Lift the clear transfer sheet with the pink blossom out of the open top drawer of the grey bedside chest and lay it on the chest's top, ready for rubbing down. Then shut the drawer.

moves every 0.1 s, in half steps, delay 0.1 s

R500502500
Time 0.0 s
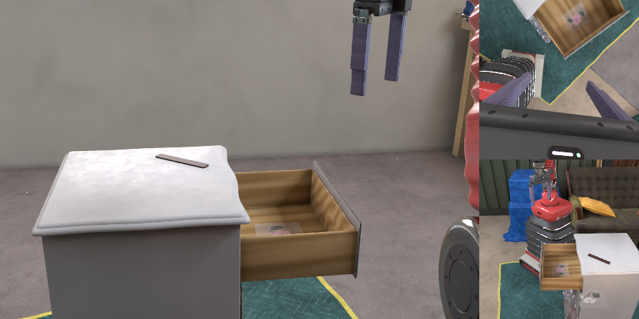C521 R557560494500600501563499577128

R497506504500504500500
R494510509500508500492
R490518521500516500500
R486526530500524500485
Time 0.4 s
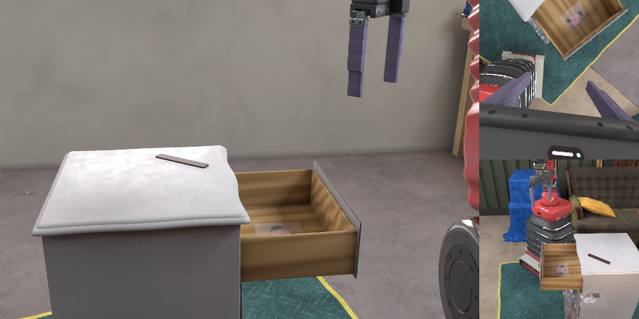C521 R556562495500600501567499575127

R483532538502530498500
R480534541502534498493
R478536543502536500500
R478536543502538500493
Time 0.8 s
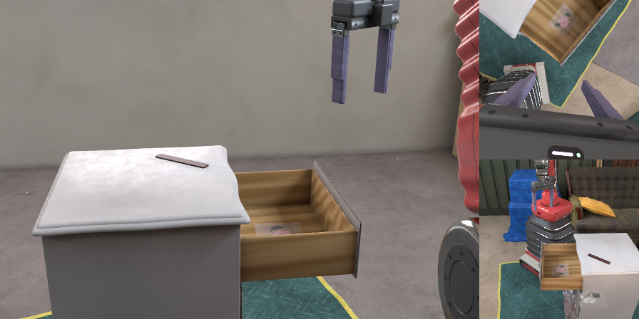C521 R552568504501600501582499557106

R478536543502538498500
R480536545502536498493
R480538545502534500500
R478538543502536500493
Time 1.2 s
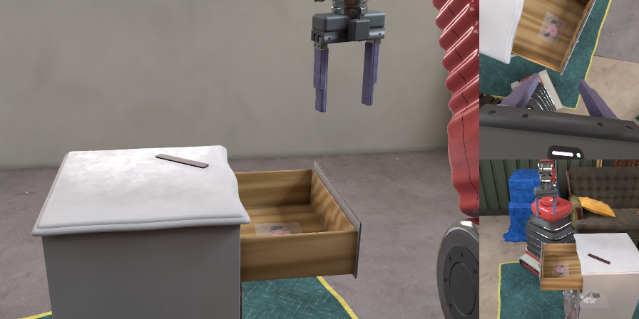C521 R548576513502600502595498532092

R478536543504536501500
R478536543504536501493
R478536545502536500500
R478536545502536498493
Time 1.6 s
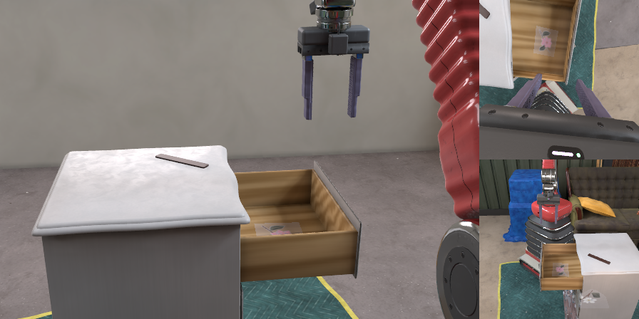C521 R543582522502600503600498508078

R480536543504536499500
R480536543504536501493
R480536543504536501500
R478538543502536500493
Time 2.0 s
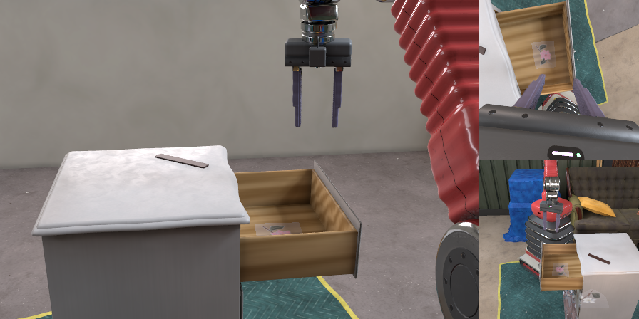C521 R538591533503600503597497477064

R478536543502536500500
R480538545504536501491
R480546545504536501500
R482560545504536501497
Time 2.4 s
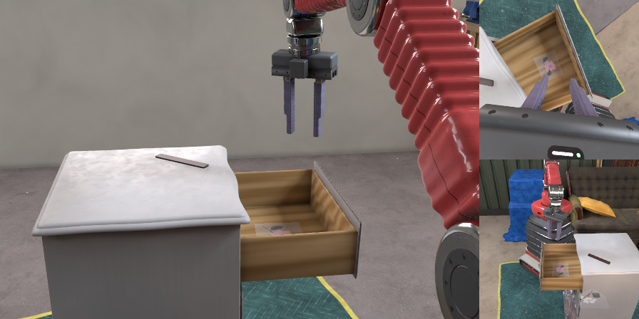C521 R533598542504600504587498451048

R486578544504530501500
R493592539504524501500
R500602533502516500500
R508606524502510500500
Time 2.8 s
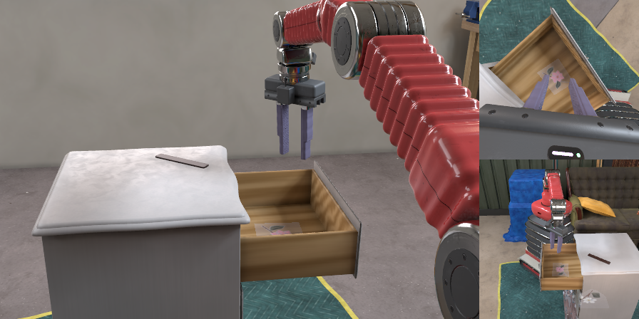C521 R531616551505600505575499434046

R511608518
R512608514
R512604512
R514594513
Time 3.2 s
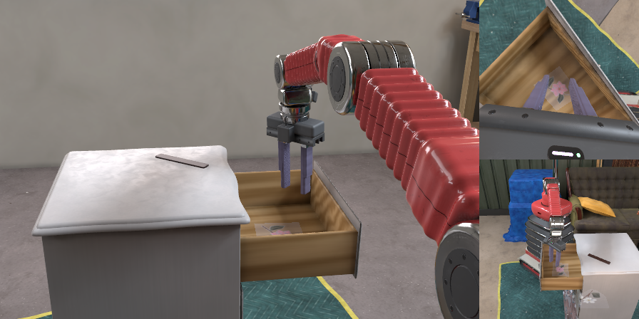C521 R533639555505600505573499432046

R510576510
R507556507
R503532505
hold
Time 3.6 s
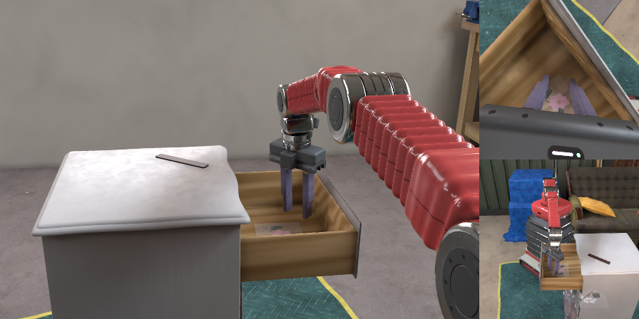C521 R535654557505600505573500432046

hold
hold
R500504500
R502508500
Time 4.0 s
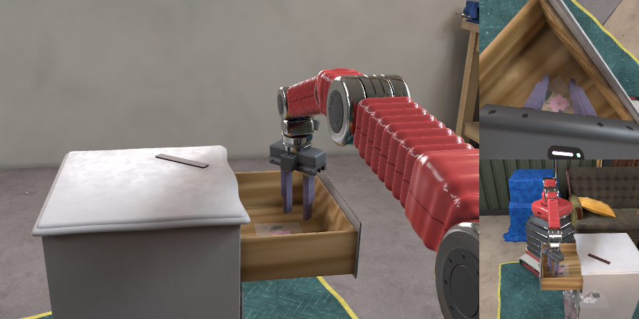C521 R535654557505600505573500432046

R502512500
R500510500
R500510500
R500510502
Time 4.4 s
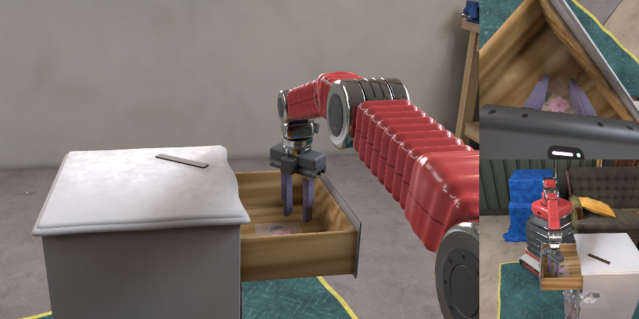C521 R535656557505600505573500432046

R500512502
R500512500
R500512500
R502510500
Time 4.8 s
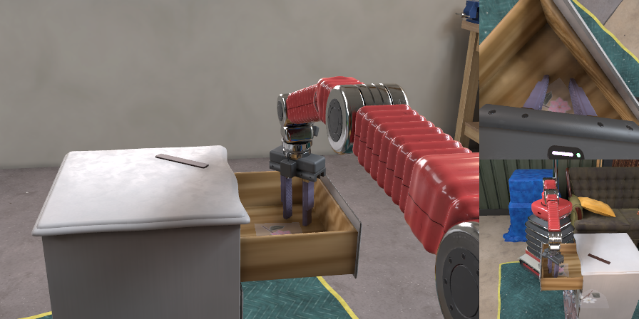C521 R535658557505600505573500432046

R502510500
R500510500
R500512500
R500502500
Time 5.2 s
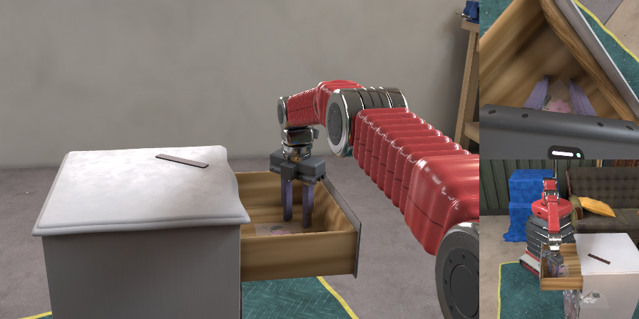C521 R535660558505600505573500432045

hold
R500502498
hold
hold
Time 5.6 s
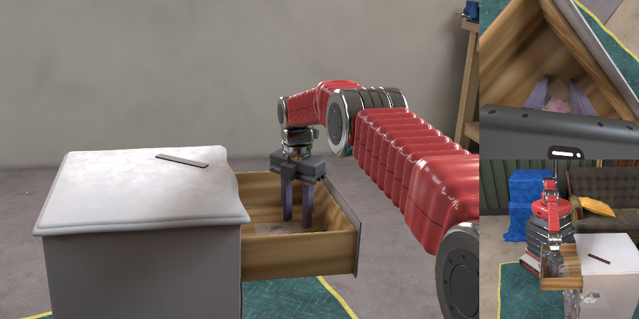C521 R535660558505600505573500432046

hold
hold
R500504498500500500468
hold
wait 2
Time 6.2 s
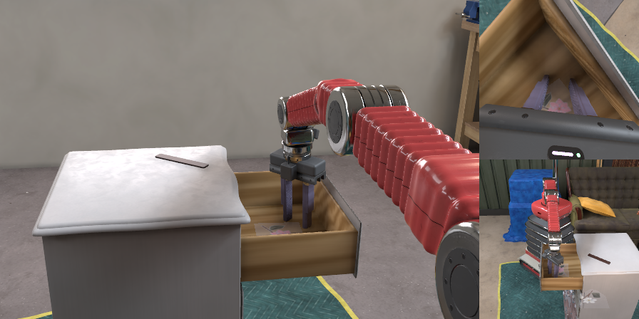C521 R535660558505600506573500432042

hold
hold
hold
hold
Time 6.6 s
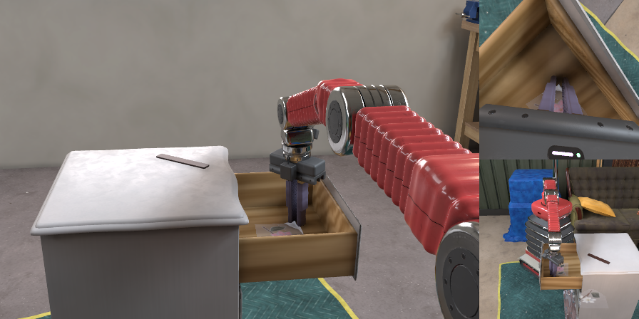C521 R535660557505600505573500432014

R502502500
R502500500
R500494500
R498490498
R497488495
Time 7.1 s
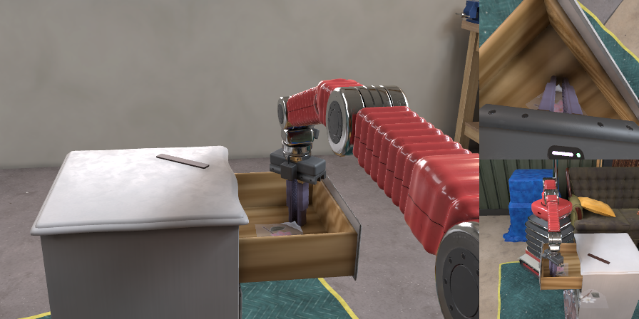C521 R535660557505600505573500432014

R495486493
R493486493
R495492495
hold
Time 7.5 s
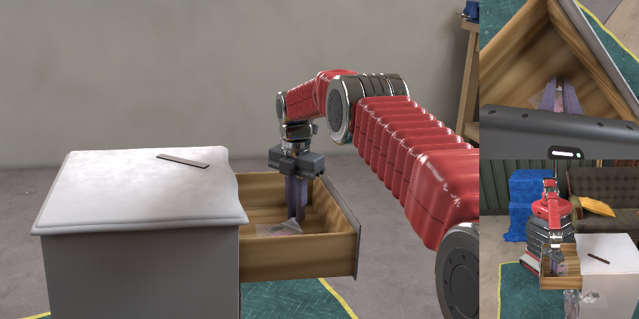C521 R534656556505600505573500432014

hold
R500500500500500500538
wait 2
R502502500
hold
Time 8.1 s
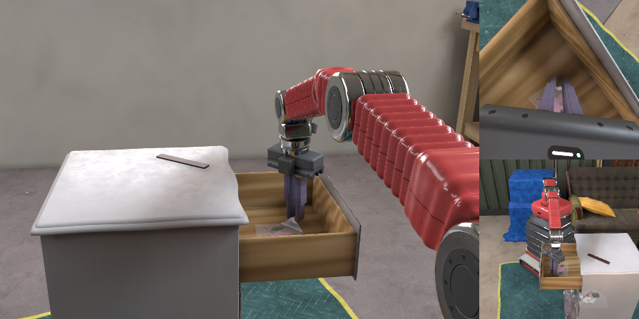C521 R533656556505600505573500432019

hold
hold
hold
hold
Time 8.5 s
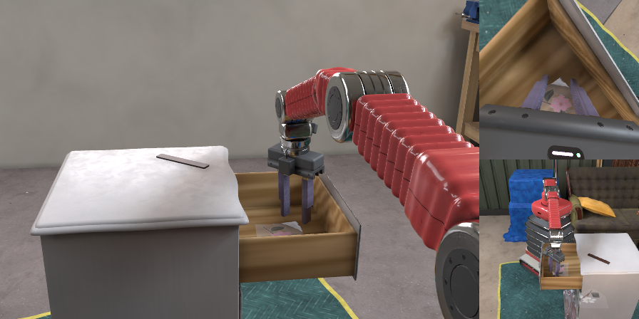C521 R533656556505600505573500432052

hold
R500502500500500502500
R498500498495490507500
R497500495490476508500
R497502493491454506500
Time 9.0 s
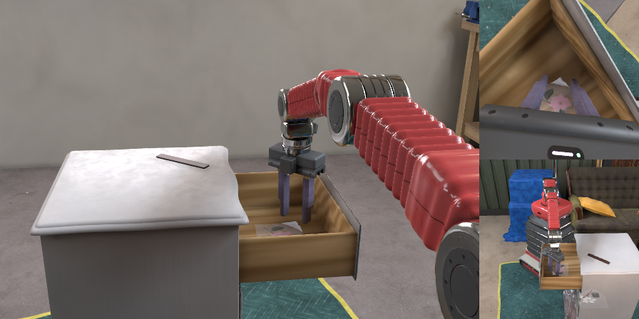C521 R533655556502600503577501436052

R495502493495432503500
R497502493500416502500
R498502491500406500500
R498500491500402500500
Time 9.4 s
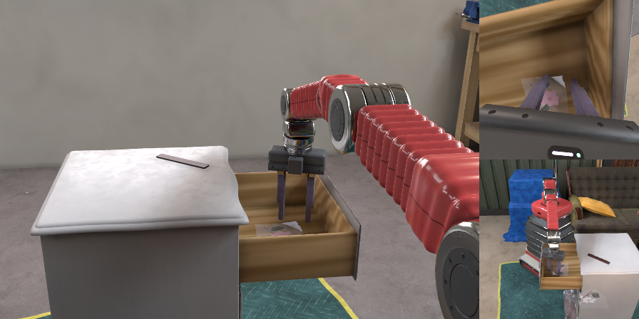C521 R532656554499600500599501484052

R496502491500402500500
R497502493500408500500
R497502493500418500500
R499506496500440500500
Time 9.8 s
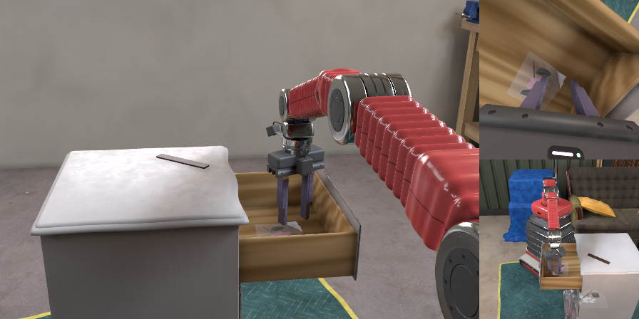C521 R532656553500600500586500552052

R499510496500462500500
R500514498500482500500
R500512500502494500460
R500510500500500500460
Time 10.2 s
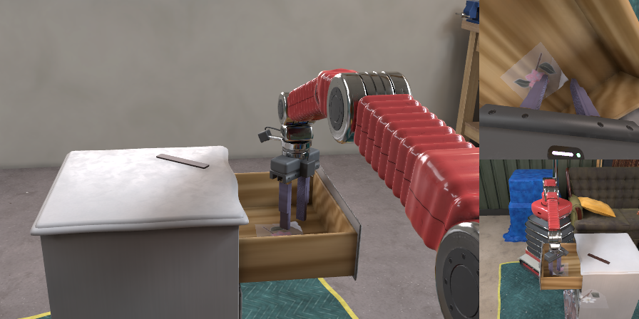C521 R531658552500600500570500571052

R500504500500500500460
hold
hold
R500502500500500500460
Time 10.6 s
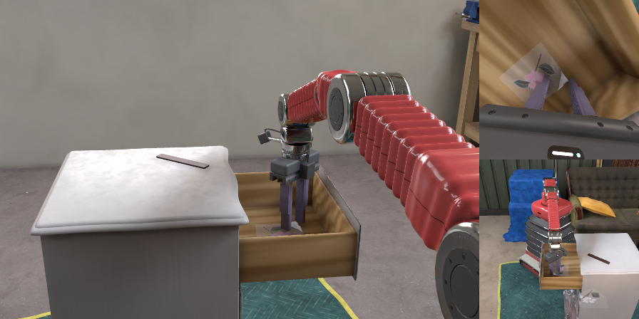C521 R531658552500600500570500572040

R500502500500500500465
hold
hold
hold
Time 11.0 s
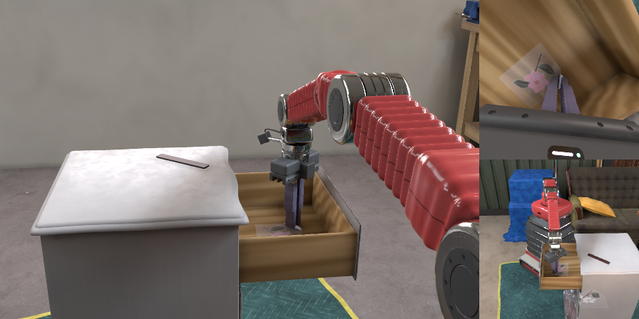C521 R531658552500600500570500572004

hold
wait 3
R502504498
hold
hold
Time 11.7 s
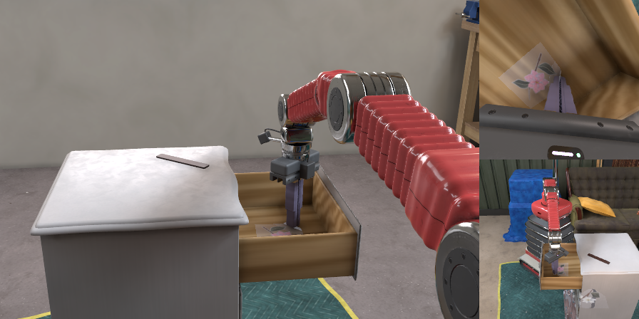C521 R531658552500600500570500572001

hold
R499492496
R495478493
R492462490
R490456488
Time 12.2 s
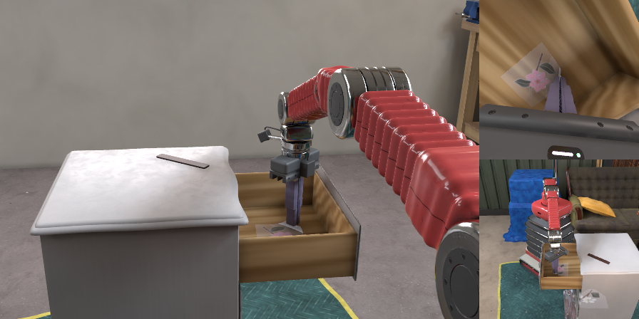C521 R531657552500600500570500571001

R490452490
R490452490
R490452490
R492452490
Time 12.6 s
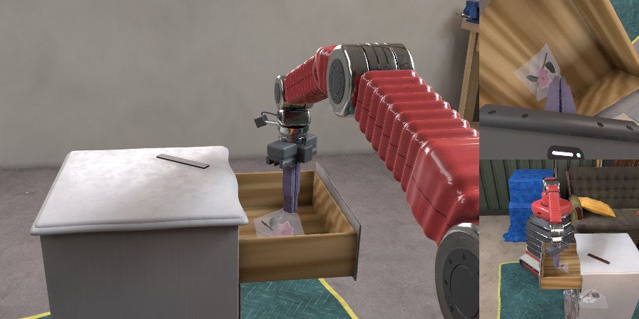C521 R529646549500600500570500572001

R494450491498500502500
R493444493
R495434493
R495418495
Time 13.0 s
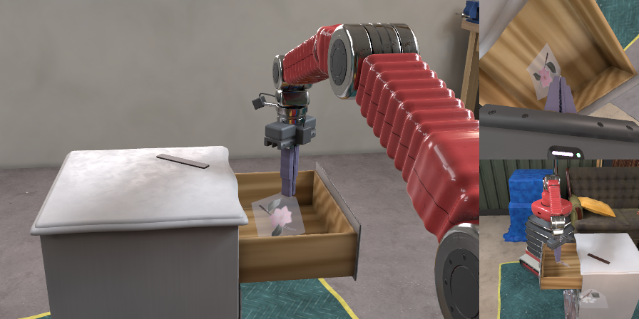C521 R527635547499600500570501571001

R496404497
R496394497
R499394496
R499400496
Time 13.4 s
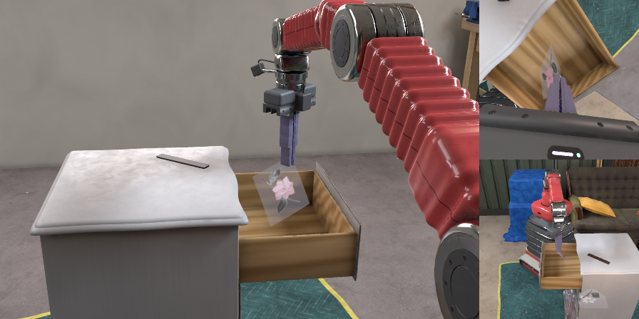C521 R526614547499600500570501572001

R499416496
R498430498
R498450498
R500468498
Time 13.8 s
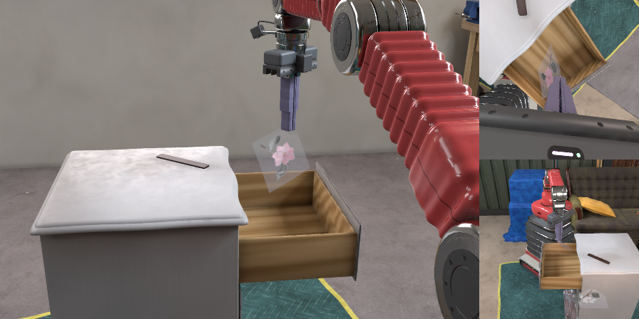C521 R526595546499600500570501572001

R500484498
hold
hold
hold
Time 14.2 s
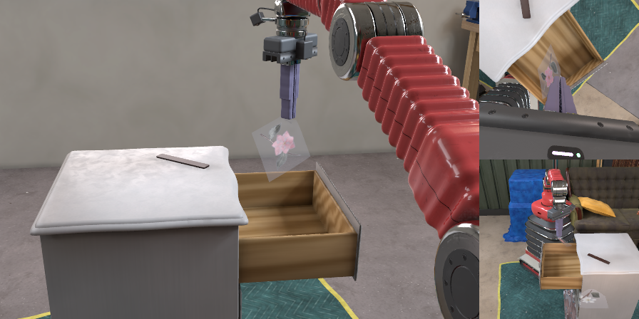C521 R525590546499600499570501572001

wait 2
R489492494
R476480487
R457466478502500498500
R440460471
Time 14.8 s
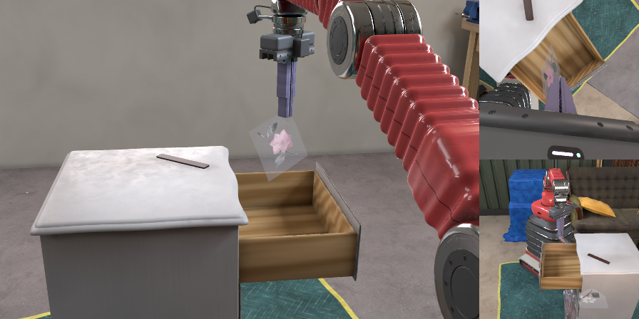C521 R524588545499600499570501572001

R422460461
R413474456
R407488454
R405502454
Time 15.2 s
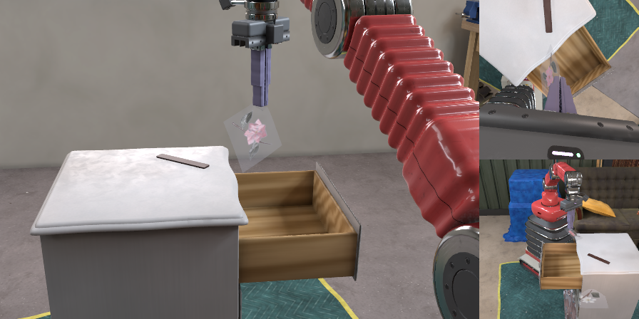C521 R507580537500600500570499571001

R405508452
R405508452
R403510454
R405510454
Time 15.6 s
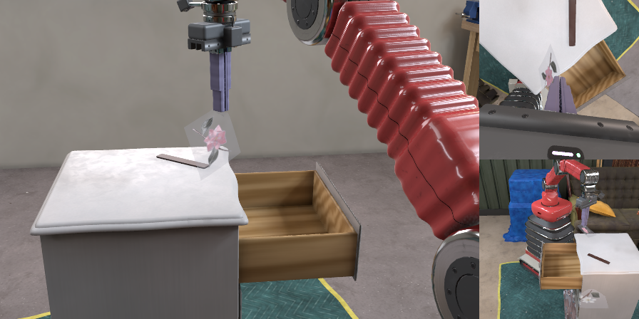C521 R489580528500600500570499571001

R416510458500500500500
R429512465
R444518471
R455522478
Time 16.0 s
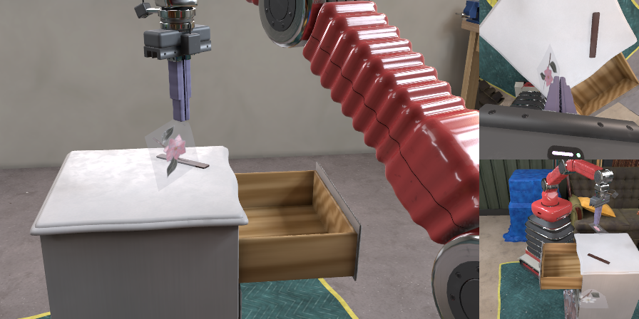C521 R469582519501600500570499571001

R466530486
R477536494
R500538510
R520534524
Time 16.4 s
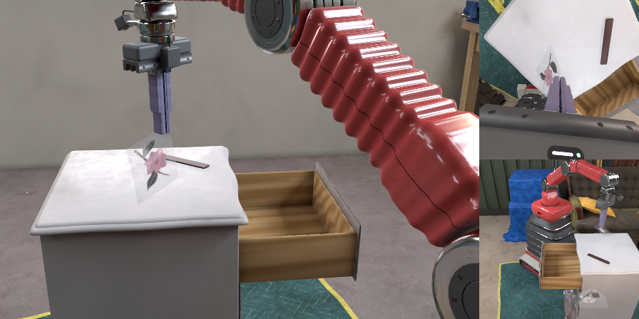C521 R460587515501600500570499571001

R533536532
R538542535
R536548535
R534552535
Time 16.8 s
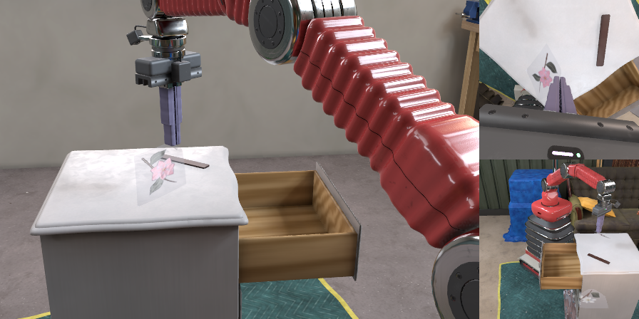C521 R465596521500600500570500571001

R529552530
R526548523
R518546515
R512546512
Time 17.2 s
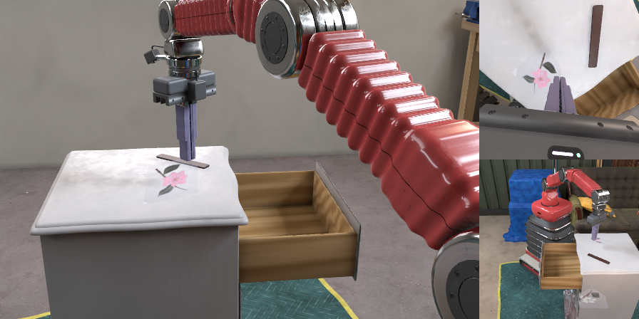C521 R472607528500600500570500571001

R511544508
R509534506
R504520503
hold
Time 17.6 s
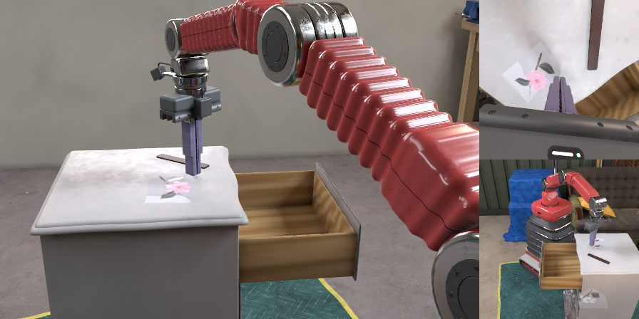C521 R474616530500600500570500571001

hold
hold
R502502500500500500540
R502502500500500500540
R502502500502500500540
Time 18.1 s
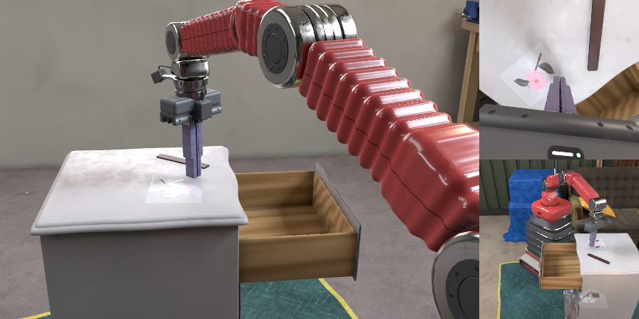C521 R474617530500600500570500571001

R500500500502500500540
R500500498500500500540
R500502498500500500540
hold
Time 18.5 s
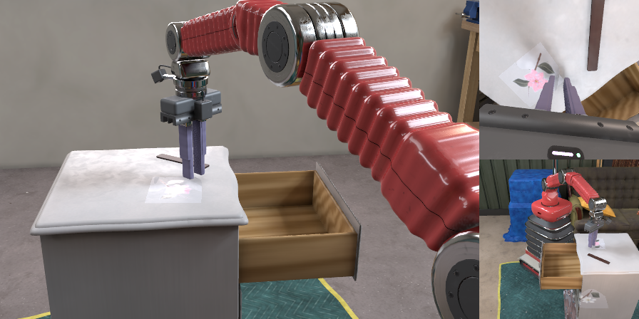C521 R474617530500600500570499571025

hold
hold
hold
R500504500503500496500
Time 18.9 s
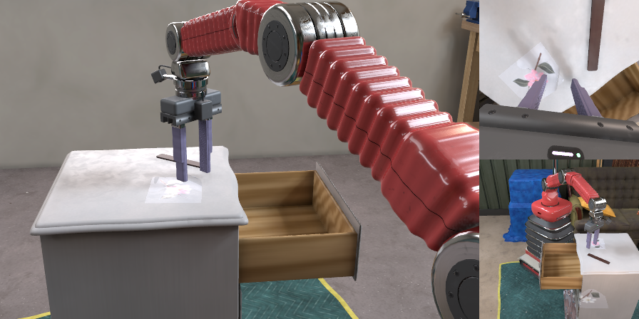C521 R474617530500600501570499571056

R500508500507500493500
R500510500510500492500
R502510498
R500512498
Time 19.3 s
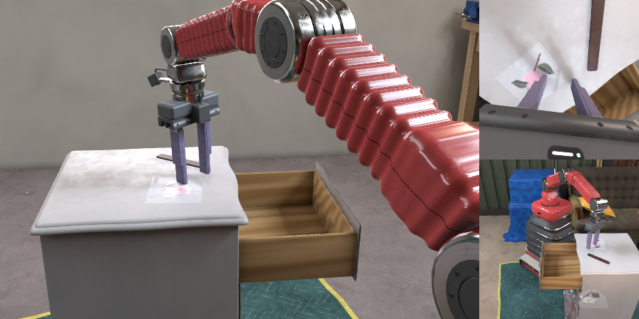C521 R474618530504600505570494571056

R500512500
R500502500
hold
hold
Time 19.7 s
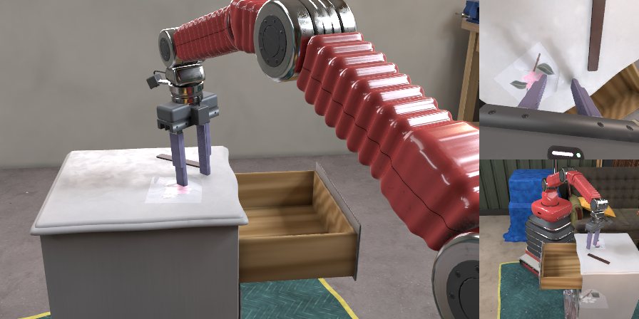C521 R474619530505600505570493571056

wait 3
R504504503
R507504505
R516504513
R522504522
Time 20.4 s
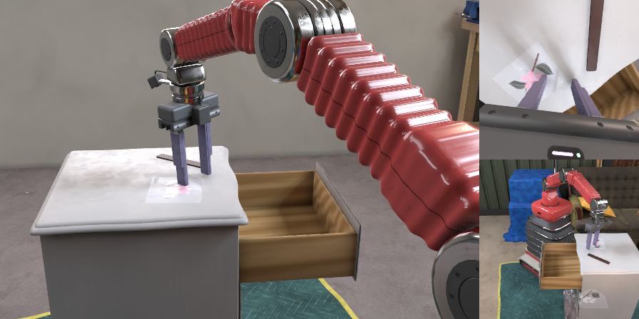C521 R475619531505600505570493571057

R529504528
R531504530
R533504530
R538504535
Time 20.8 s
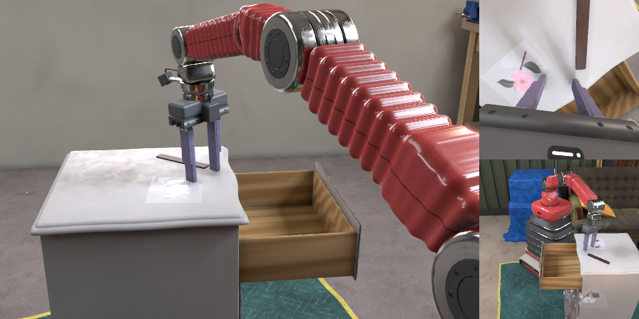C521 R479619536504600504570494572061

R544504539
R542506536
R526492525
R520474522
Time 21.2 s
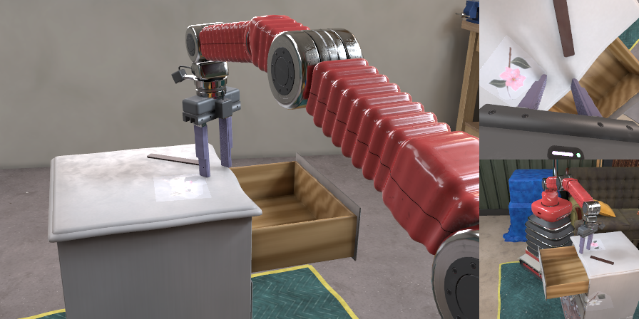C521 R486618543504600505570494571056

R515456517
R512446510
R509450504
R506476499
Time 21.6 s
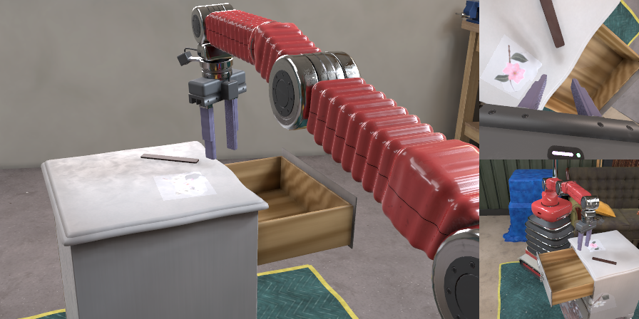C521 R489608546505600506570493571056

hold
hold
hold
hold
R510504502500494502500
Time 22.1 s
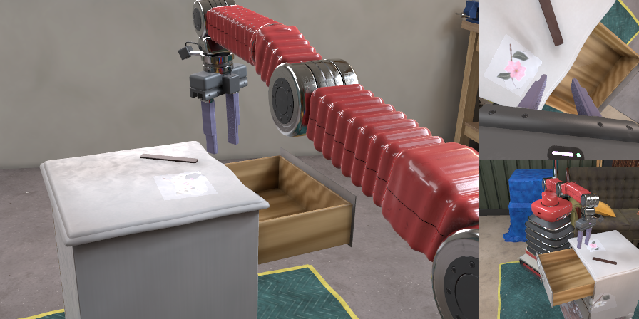C521 R490607546505600506570493571056

R521506506499488506500
R537508511501482508500
R549508511504478511500
R558512515504472513500
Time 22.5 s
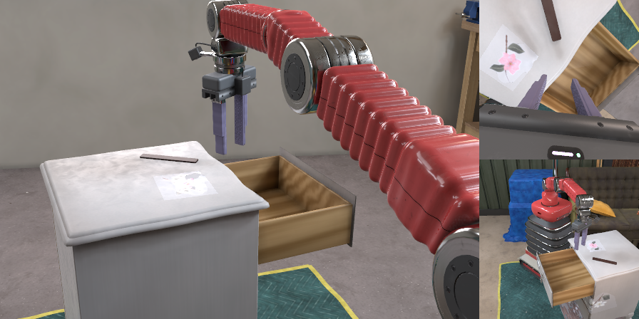C521 R495608548500600506562495578056

R564510516506468513500
R566514516506466513500
R568512517508468514500
R568514517508468514500
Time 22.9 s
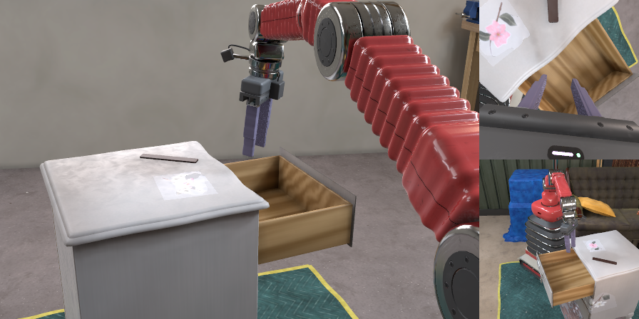C521 R507610551490599508545497589056

R566512516510468514500
R566512516510468514500
R566514516510468514500
R566514516512468512500
